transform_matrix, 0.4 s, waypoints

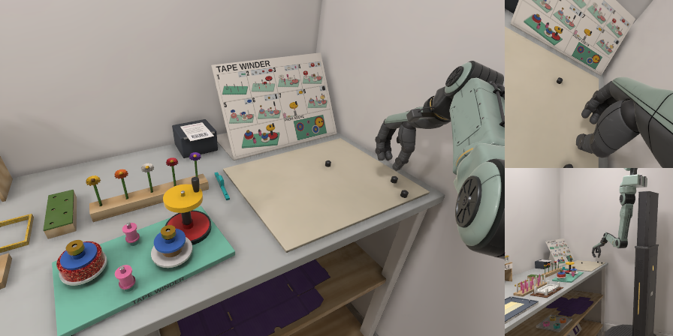R 553 -224 91, 0 1 -100, 100 0 0, 31, tips 20 31 149, 31 81 150, 8 81 150, -13 48 80. Base. Camera -12 271 483, 82 -18 -54, -21 -98 0
matrix: 0.003 1.000 -0.004 0.553 1.000 -0.003 0.005 -0.224 0.005 -0.004 -1.000 0.091; gripper: 0.031; thumb: 0.020 0.031 0.149; index: 0.031 0.081 0.150; middle: 0.008 0.081 0.150; ring: -0.013 0.048 0.080
base: 0.000 0.000 0.000

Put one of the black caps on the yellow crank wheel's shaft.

matrix: -0.023 1.000 0.001 0.559 1.000 0.023 -0.002 -0.259 -0.002 0.001 -1.000 0.075; thumb: 0.020 0.030 0.148; middle: 0.008 0.082 0.149
